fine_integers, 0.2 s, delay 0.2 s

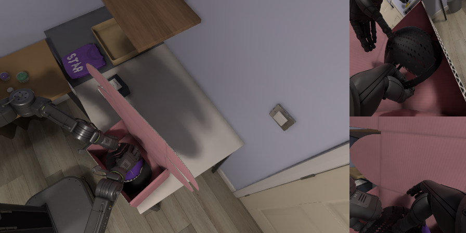R 617 -119 207, 11 59 -80, 97 11 22, 75, tips 13 -5 105, 17 81 107, 3 85 106, -11 85 102, -24 85 88. L 575 -31 112, 2 14 -99, -66 74 10, 0, tips 11 -33 103, 18 -36 103, 5 -37 104, -8 -36 47, -18 -35 43. Base. Camera 655 -450 1169, 22 34 -91, 84 -55 0
61734,-11871,20732,-17402,-20973,-7923,7521,1288,-488,10460,1747,8123,10658,341,8463,10551,-1081,8468,10234,-2368,8452,8762,57545,-3057,11165,-10871,28714,1974,0,1145,-3335,10307,1822,-3629,10341,503,-3725,10396,-843,-3596,4670,-1824,-3490,4254,0,0,0

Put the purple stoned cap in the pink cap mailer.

61879,-12584,21840,-17390,-20962,-7890,7648,1397,-537,10453,1791,8453,10499,297,8488,10577,-1069,8501,10156,-2375,8500,8748,57529,-3034,11112,-10860,28715,1942,39,1446,-5144,9547,1559,-2857,9949,384,-2846,9908,-891,-3545,4723,-1768,-3413,4320,0,-6,0
